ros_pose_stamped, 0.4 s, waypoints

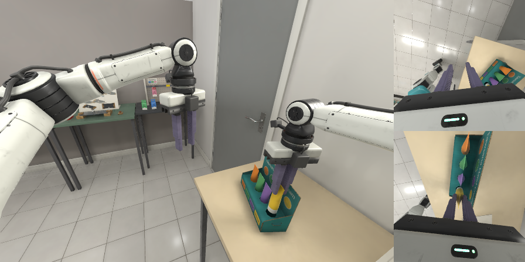R 566 -57 1028, 0 -1 -100, 45 -89 0, 18. L 501 245 1157, 0 1 -100, 93 -37 0, 40. Base. Camera 154 39 1396, 81 38 -44, 43 -90 0
right_pose: {position: {x: 0.5661, y: -0.0575, z: 1.0280}, orientation: {x: 0.973, y: 0.230, z: -0.002, w: 0.002}}
right_gripper: {position: 0.0178}
left_pose: {position: {x: 0.5006, y: 0.2452, z: 1.1573}, orientation: {x: -0.827, y: -0.563, z: -0.003, w: 0.003}}
left_gripper: {position: 0.0402}
base: {forward: 0.0000, left: 0.0000, turn_left: 0.000}

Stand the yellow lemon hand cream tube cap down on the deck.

right_pose: {position: {x: 0.5662, y: -0.0576, z: 1.0191}, orientation: {x: 0.973, y: 0.230, z: -0.002, w: 0.002}}
right_gripper: {position: 0.0129}
left_pose: {position: {x: 0.5002, y: 0.2452, z: 1.1575}, orientation: {x: -0.827, y: -0.563, z: -0.003, w: 0.003}}
base: {forward: -0.0002, left: 0.0000, turn_left: 0.000}
